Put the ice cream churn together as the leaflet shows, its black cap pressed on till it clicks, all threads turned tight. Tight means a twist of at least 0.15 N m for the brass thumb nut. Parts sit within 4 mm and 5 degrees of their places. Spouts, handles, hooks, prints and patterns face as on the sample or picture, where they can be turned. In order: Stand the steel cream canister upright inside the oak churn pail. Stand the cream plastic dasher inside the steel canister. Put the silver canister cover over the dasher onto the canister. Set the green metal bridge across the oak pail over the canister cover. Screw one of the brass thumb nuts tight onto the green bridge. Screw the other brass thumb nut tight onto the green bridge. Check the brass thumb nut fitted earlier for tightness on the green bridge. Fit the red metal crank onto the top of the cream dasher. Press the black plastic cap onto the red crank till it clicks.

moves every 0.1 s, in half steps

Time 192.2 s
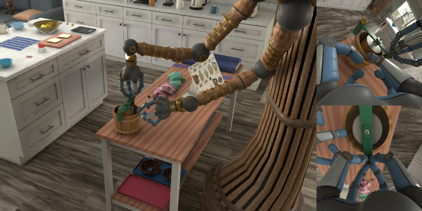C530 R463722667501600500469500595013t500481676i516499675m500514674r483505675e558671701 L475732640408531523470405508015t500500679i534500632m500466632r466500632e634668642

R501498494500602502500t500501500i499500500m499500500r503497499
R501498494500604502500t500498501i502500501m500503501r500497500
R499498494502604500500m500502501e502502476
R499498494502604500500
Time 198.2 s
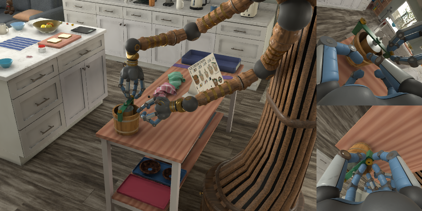C530 R462723666497599490595500470034t500473678i527500679m501527678r473500678e548651735 L475733640408531523470405508015t500500679i534500632m500466632r466500632e634668642

Rt500503501i496500501m499497501r504500501
Ri495500500
R500498498500502500500t500505500i494500500m500496500r505500500
Rt500505500i494500499m500495500r506500499
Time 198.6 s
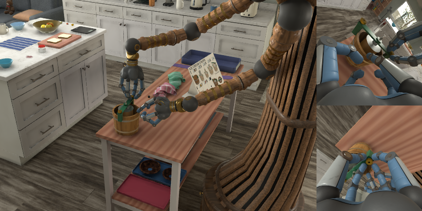C530 R462723666497599490595500469029t500476679i523500679m500525679r476500679e548651735 L475733640408531523470405508015t500500679i534500632m500466632r466500632e634668642

R500500498500504500500t500505500i494500500m500495500r506500500
R502498498500508500500t500505500i494500500m500495500r505500500
R502498498500514498500t500505500i499500500m500495500r505500500
R502500498500524498500t500505500m500495500r506500500
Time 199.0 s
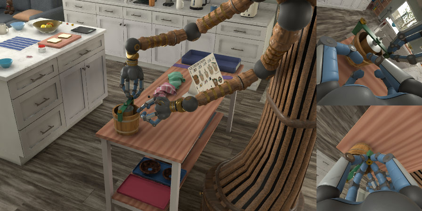C530 R462723666497599490593499463018t500481679i519500680m500519679r481500679e549651734 L475733640408531523470405508015t500500679i534500632m500466632r466500632e634668642

R500500498499544496500t500500499m500494500r501500500e502508490
R502500498499572492500t500504497i491500496m500494496r506499496
R502502500500592490500t500509495i484500493m499489493r511498493
R500500498497600491500t500513493i480501490m499484489r516498490
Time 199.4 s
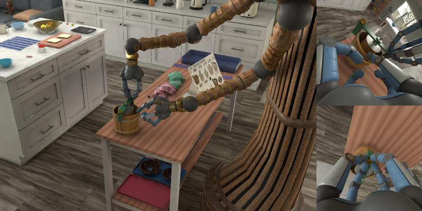C530 R462723666497599490564494424017t500482679i519498679m503519680r483502679e550655731 L475733640408531523470405508015t500500679i534500632m500466632r466500632e634668642

R500500498497600491500i481503490m496482489
R501500496497598491500i481504490m495482490r516498491
R501500496497598491500i482507490e510520473
R501500496497600491500t500509495m489482490 Lt500495497
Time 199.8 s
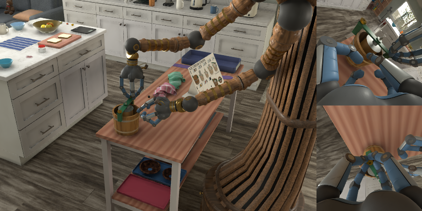C530 R462723667497599490495490401014t500485677i516489678m513519679r483504678e554661725 L475733640408531523470405508015t500500679i534500632m500466632r466500632e634668642

R501498494497600491500i485512491m484483490r516495491
R499496492497600491500i487513493m480486493r517495491
R499496492497600491500i486513493m481488494
R499498496497600491500i486510492r516495491e506514473
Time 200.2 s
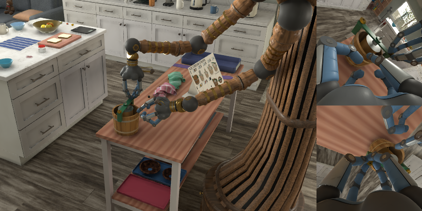C530 R462723666497599490428491431010t500487677i512488677m512516677r482505679e557666718 L475733640408531523470405508015t500500679i534500632m500466632r466500632e634668642

R499498496495600491500i489513494r518492490
R498498498496600489500t500509495i492510495m484488494r519488489
R500498500498600490500m486489494r519485489 Lt500494497
R502498502498600490500i490509494m489490495r519481489
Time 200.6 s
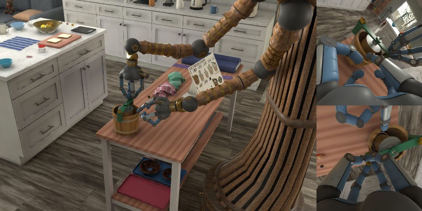C530 R462723665497599490400497499012t500483679i513491677m505515677r482513679e559669712 L475733640408531523470405508015t500500679i534500632m500466632r466500632e634668642

R502498502498600490500t500512493m492492496r519479489e506510477
R502498502498598490500m495494497
R504498503498598490500t499515492i492504496m500497499
R504498501497600491500t499516491i496503498m500489493r515478491
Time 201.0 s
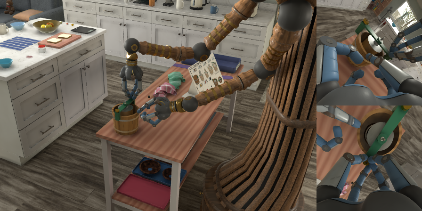C530 R462723666498599490426505567012t500480680i510497675m502512676r488511676e561672706 L475733640408531523470405508011t500496677i534500632m500466632r466500632e634668642

R502498498497600491500t500515492i490503494r511489494e505506479
R499498496497598491500
R500500498502488502500 Lt500500499
Lt500502501
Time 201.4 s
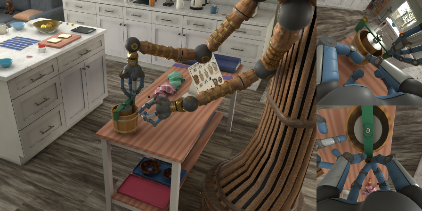C530 R463722667499599489463510592015t500476682i515505677m502511675r490507675e562673703 L476733640408531524470405508010t500495676i534500632m500466632r466500632e634668642

Ri487495493m499491495r510493494 Lt500505503
hold
Lt500505503
Ri487496493m502491495r512493493 Lt500506503
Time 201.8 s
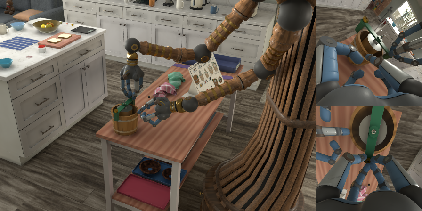C530 R463723667498599490451508587014t500477681i514504677m500511675r489507675e562673704 L475733640408531523470405508012t500497677i534500632m500466632r466500632e634668642

hold
R501496496t500509496i493498496m501495497r506497496 L502496498t500501500
R501494496500496500500t500499500i499500500m499500500r499500500 L502490498t500499499
Ri501500500m500501500 L502488498
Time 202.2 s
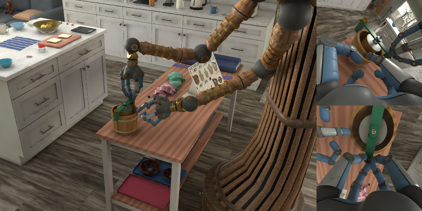C530 R463723666498599490451508587016t500477681i515505678m501512676r488507675e561673704 L475732640408531523470405508016t500501679i534500632m500466632r466500632e634667642

R501494496502496502500t500498500i501500500m499501500r499500500 L498488500t500499500
R503494494504492503500t500498499i502500499m500502499r499499499 L493492503
R503496492506488501500t500497499i502500499m499502499r498499499 L491496507
R503498492508476499500t500494499i509498500m499510501r491497501 L491502505
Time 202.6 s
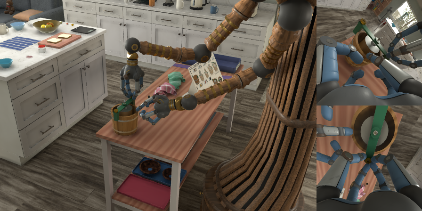C530 R463722666498600492446505584021t500474681i517505677m501515675r485508676e561673704 L474730641408531523470405508015t500500679i534500632m500466632r466500632e632666644

R504498490510456500500t500496499i511497501m499512502r489496502 L493506503
R504498490510430502500t500498499i510496501m500511503r487494503 L498506502
R503496494508408501500m500507502r492495502 L502506500
R505496497506398501500t500501499e479480529 L502506498
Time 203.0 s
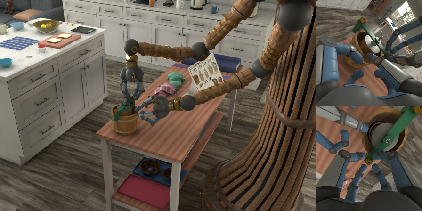C530 R463722664499600498417501556036t500470680i527501678m500526678r474503678e558670706 L472732642408531523470405508015t500500679i534500632m500466632r466500632e631667642

R502498498502396500500m500502501 L502504498
R502500500500396500500
R500498498500398500500 Lt500499499
R502498498500398498500
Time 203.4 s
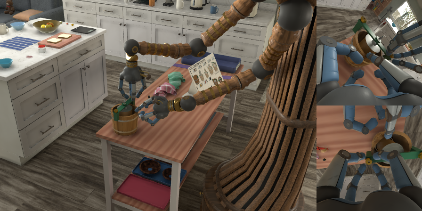C530 R463722664499600500402499480037t500471679i529500678m500528679r471500678e555667712 L473733642408531523470405508016t500501680i534500632m500466632r466500632e631668642

R502496498500398498500e479474531 Lt500498499
R502498500500398500500
R500498500498398500500 Lt500497498
R500498498498398500500
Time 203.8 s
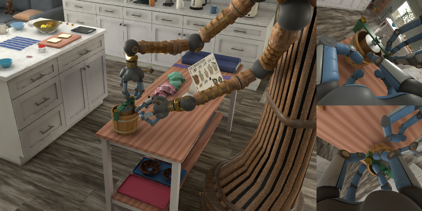C530 R463722665500600500453500412037t500471679i529500678m500529679r471500678e552662719 L473733642408531523470405508016t500501679i534500632m500466632r466500632e631668642

R502498498500396500500e477468529 Lt500497498
R502496498500396500500
R502496498500398500500
R502498498500398500500 Lt500496498
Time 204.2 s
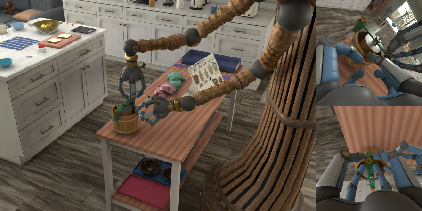C530 R463722664500600500530500405037t500471679i529500678m500529679r471500678e548655725 L473733642408531523470405508016t500501679i534500632m500466632r466500632e631668642

R502498498500398500500
R502498498500398498500e477462521
R502498498500398498500 Lt500496498
R500498500500398500500
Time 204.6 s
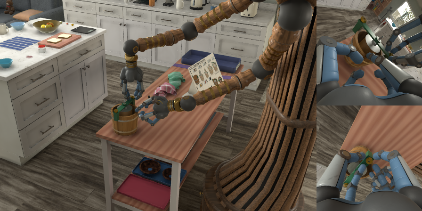C530 R463722664501600501589500453037t500471679i529500678m500529679r471500678e543648730 L473733642408531523470405508016t500501679i534500632m500466632r466500632e631668642

R502500498498398500500 Lt500496498
R502498498498398500500
R502498498500424500500
R502498500500466500500 Lt500496498
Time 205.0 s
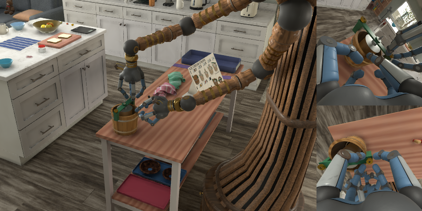C530 R463722665500600501598500522037t500471679i529500678m500529679r471500678e540642733 L473733642408531523470405508015t500501679i534500632m500466632r466500632e631668642

hold
hold
L502502498t500495497
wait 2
R502498500
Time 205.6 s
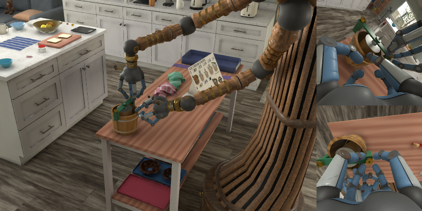C530 R463722665500600500597500525037t500471679i529500678m500529679r471500678e540642733 L473733642408531523470405508015t500501679i534500632m500466632r466500632e631668642

hold
hold
Rm500499500
R502500498t500506500i495500500m500494500r505500500
R502500498500502500500t500512500i489500500m500488500r511500500
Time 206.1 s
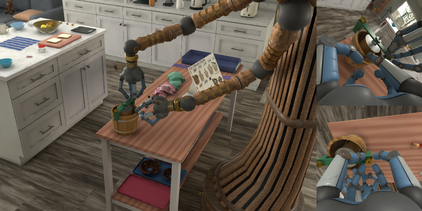C530 R463722665500600500597500525032t500474679i527500679m500526679r473500679e541642733 L473733642408531523470405508015t500500679i534500632m500466632r466500632e631668642

Rt500512500i489500500m500488500r511500500
R500498498500504502500t500506500i489500500m500494500r498499500
R500500498500506500500t500500498i495500500m500494499
R502500498500510500500t500506497i497500498m500495497r508497496
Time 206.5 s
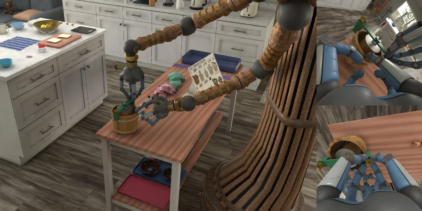C530 R463722665500600500598500521019t500479679i518500680m500518680r473502680e541643733 L473733642408531523470405508015t500500679i534500632m500466632r466500632e631668642

R503498496500520500500t500509496i493500495m500490495r516498495e499500496
R501498496500534500500t500513494i487500491m500485491r522498491 Lt500494496
R500500498500552500500t500513493i485500491m499484491r521497490
R502498498502566500500m499484491
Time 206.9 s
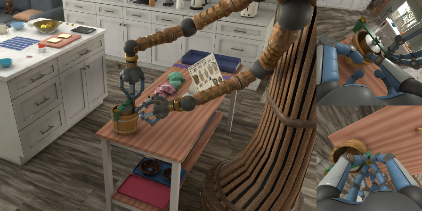C530 R464723665501600500600499490015t500482679i517499678m500516678r480510679e542644732 L473733642408531523470405508015t500500679i534500632m500466632r466500632e631668642

R500496498502572502500i487501493r516490492
R498496498502574502500t500512494m501487492r514487493
R498496498500574502500m502487493r512483495
R498496498500574502500m502488493r509480495e506516485
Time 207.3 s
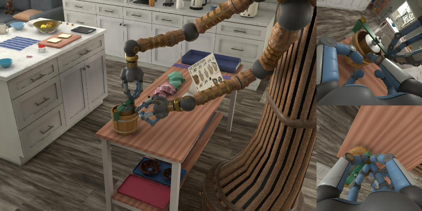C530 R463723665500600500579500439014t500481679i517500678m500515678r485507677e545650729 L473733642408531524470405508015t500500679i534500632m500466632r466500632e631668642

R500496498502574500500r510494495
R500496498502574500500
R500496498500574500500i490499494r512496493
R500498500500574500500
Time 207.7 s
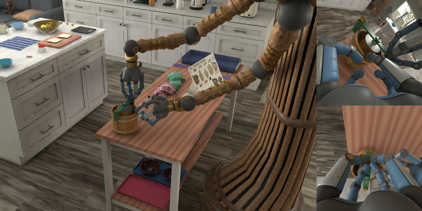C530 R463723665501600500541500409014t500481679i516500677m502515678r485508677e547654726 L473733642408531524470405508015t500501679i534500632m500466632r466500632e631668642

R500498500502572500500i490498494m499489494 Lt500493497
R502496498502572500500
R502496498500572500500
R502498500500572500500t500513493m498490494r511495494e506514485 Lt500495497
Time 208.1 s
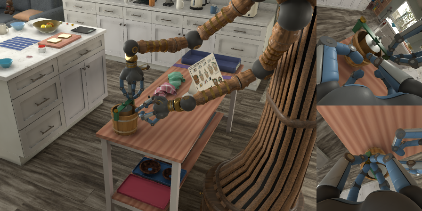C530 R463723665501600499480500402014t500481679i516499677m502515678r485509676e550659721 L473732642408531524470405508015t500500679i534500632m500466632r466500632e631668642

R502498500502572500500 Lt500495497
R502496498502572500500
R502496498500572500500 Lt500494496
R502496498500572500500i490498495m497489495r511495494
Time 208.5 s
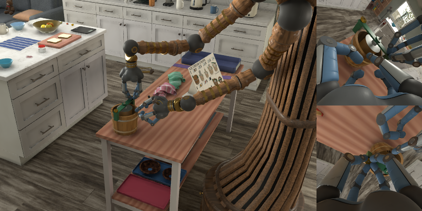C530 R463723665501600499432500427014t500481679i516500677m502515677r485509676e552663717 L473733642408531524470405508015t500500679i534500632m500466632r466500632e631668642

R504496499502572500500
R504496499502574500500
R502498498500574500500e507510483
R502498498500572502500 Lt500494496
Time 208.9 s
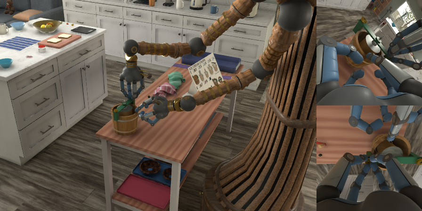C530 R463723665500600499403500475014t500481679i516499678m502515678r485509676e555666713 L473733642408531524470405508015t500500679i534500632m500466632r466500632e631668642

R502498498502572500500i490497494m496490495r511496494
R502496498502572500500
R502496498500572500500 Lt500493496
R502496498500572500500
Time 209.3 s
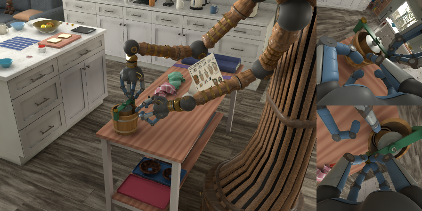C530 R463723665500600499404501529014t500481679i516498677m502515678r485509676e557669708 L473733642408531524470405508015t500500678i534500632m500466632r466500632e631668642

R503496496500572500500e502504484
R503498496502572500500 Lt500493497
R501496496502572500500t500514492i492497495r512497493
R501496496500568502500 Lt500494497
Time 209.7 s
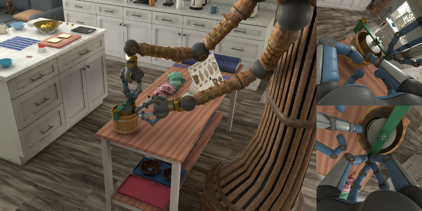C530 R463723665500600500429500571014t500481679i515498677m501515678r485509676e558670704 L473732642408531523470405508014t500499679i534500632m500466632r466500632e631668642

R501496496500542502500 Lt500495497
Lt500492495
Ri492498496m494488494 Lt500495497
hold
R501496496500498500500t500510494i494499497m496491495r509497495 Lt500495496
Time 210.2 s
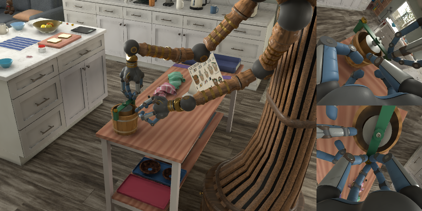C530 R463723665500600500444500583015t500481679i516498677m502516679r485510676e559671702 L473732642408531523470405508015t500500679i534500632m500466632r466500632e631668642

R501496496500490500500t500504499i498500499m499497499r503499499
R501496496500482500500t500499500i501500500m500501500r499500500
R501494496500476502500t500498500m501502500r499500500
R503494496498476502500t500498499i502499499m501502499r499500499 Lt500493496
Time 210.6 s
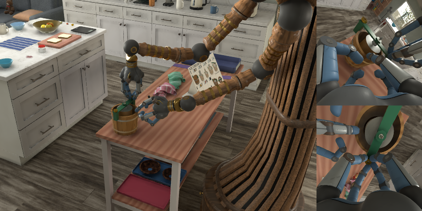C530 R463722665500600500435500576018t500480680i516498677m502517679r483511677e559671703 L472733642408531523470405508015t500500678i534500632m500466632r466500632e631668642

R504496499496478501500t500498500i503500500m501502500r498500500 Lt500492496
R504498499495478503500t500495500i507500501m500507500r494498500
R504500499495474503500t500494500i508501501m499509500r491494501 Lt500493496
R504500501493466505500i507501501m498507500r492492502e505500519 L502502498
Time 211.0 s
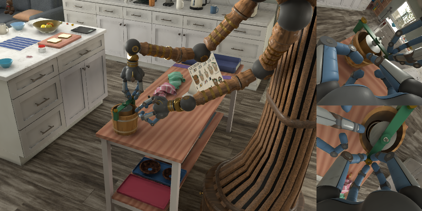C530 R464722665498600497422501563028t500475679i522498678m502523679r479508677e560672704 L473732642408531523470405508014t500500679i534500632m500466632r466500632e631668642

R504500501493460505500r495493502
R504500501495456507500i503501501
R504500499497454508500m499501500r499497501 Lt500494497
R502502500499458506500
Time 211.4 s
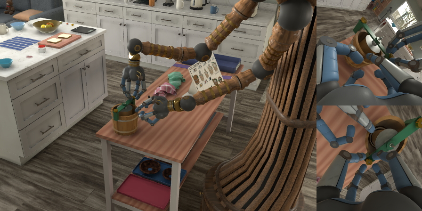C530 R464723665495599491406498534034t500473679i526499678m500527679r474501679e563673708 L473732642408531523470405508014t500500678i534500632m500466632r466500632e631668642

R502502498500474502500r499499500
hold
hold
R500496500t500503500i498500500m500497500r503500500
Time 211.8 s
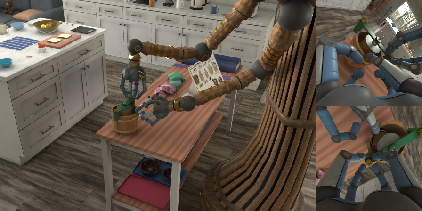C530 R464723665495599491403497523035t500473679i527500679m500527679r473500679e563673709 L473732642408531523470405508015t500500679i534500632m500466632r466500632e631668642

Rt500506500i496500500m500495500r504500500 Lt500494496
Rr505500500
Rt500506500i495500500m500495500r505500500
Rt500506500i495500500m500495500r505500500
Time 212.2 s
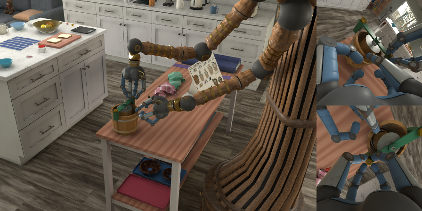C530 R464723665495599491403497523022t500480679i522500679m500522679r478500679e562672709 L472733642408531523470405508015t500500679i534500632m500466632r466500632e631668642

Rt500506500i495500500m500495500r505500500
Rt500506500i495500500m500494500r505500500
Rt500501499i495500500m500499500r500500499 Lt500494497
Ri495500500r500500499
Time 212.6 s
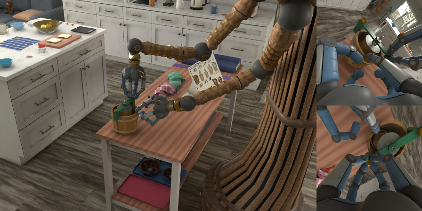C530 R464723665495599491403497523017t500483680i518500679m500519680r480500680e562672709 L473732642408531523470405508015t500500679i534500632m500466632r466500632e631668642

Rt500506497i496500497m500493496r506500497
Rt500513495i488500493m500484492r516500493
Rt500518492i481500488m500476487r524499488
R500498498500502500500t500514493i485500491m500480490r518499491
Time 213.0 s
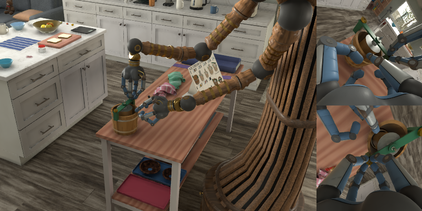C530 R464723665495599491403498524014t500485680i516500678m500519680r482501679e562672709 L473732642408531524470405508015t500500679i534500632m500466632r466500632e631668642

R500498498500512500500m500480489
R500498498500522498500i485500491
R502498498498526498500 Lt500495496
R502498498498524498500
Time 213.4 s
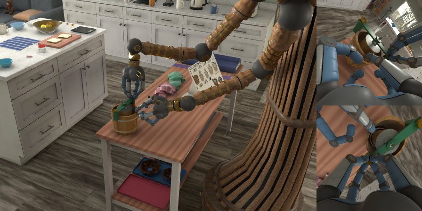C530 R464723665495599491408499539014t500485680i516500678m500518680r482500679e563673708 L472733642408531524470405508015t500500679i534500632m500466632r466500632e631668642

R502498498500516498500
Lt500494496
Lt500493496
hold
Lt500492496
R502498498498510500500
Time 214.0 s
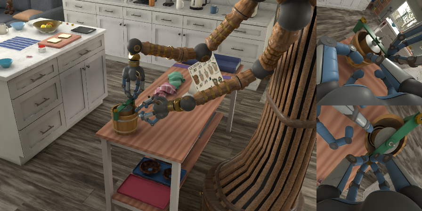C530 R464723665496600491410500543014t500485680i516500678m500518680r482500679e563673707 L472733642408531524470405508015t500500678i534500632m500466632r466500632e631668642

R500498498498520500500 Lt500493496
R500498498498524500500
R502498500498524498500
R502498498500516498500
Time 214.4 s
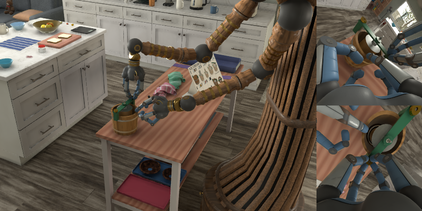C530 R464723665495599490418502557014t500485680i516500678m500518680r482500679e563674706 L472732642408531524470405508015t500500678i534500632m500466632r466500632e631668642

hold
Rm498481489r517500490
hold
R500498500500502500500
R500498500498522500500e498500502 Lt500494497
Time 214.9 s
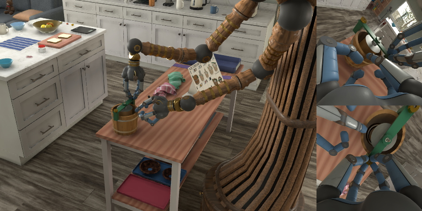C530 R464723665495599491420502560014t500484680i516500678m500518679r482501679e563674706 L472732642408531524470405508014t500500678i534500632m500466632r466500632e631668642

R502498498496544497500
R502498498497554495500t500515492i484500491m499480489r518500490
R502498498499552496500t500514492i485500491m497481489r517500491
R500498498498532498500t500515491i484501490m495479488r518498489
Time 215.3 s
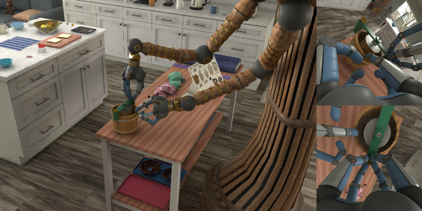C530 R464723665495599491446505584015t500484680i517498678m504519680r482503679e564675704 L473732642408531524470405508015t500500679i534500632m500466632r466500632e631668642

Rt500517490i481503489m492477486r520496488
R500498500500502500500t500518489i478502487m495475485r523496486 Lt500494496
Rt500519488i477502486m495474484r524496485
R500498500500500500500i478502486m496475484
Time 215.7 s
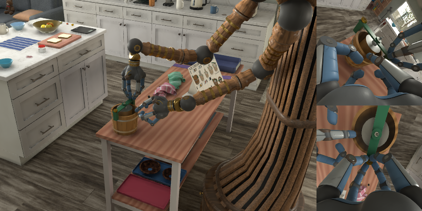C530 R464723665495599491450505586015t500484680i516497678m505518680r482504679e564675703 L472733642408531523470405508015t500500679i534500632m500466632r466500632e631668642

R500498498500494500500t500512492i485503491m496482489r517496490
R500496498500486502500t500500496i499503497m496497495r502496496
R502494498500482502500t500491499i509503500m496507499r492497499
R502494498502482502500t500489500i511502501m496509500r491497500
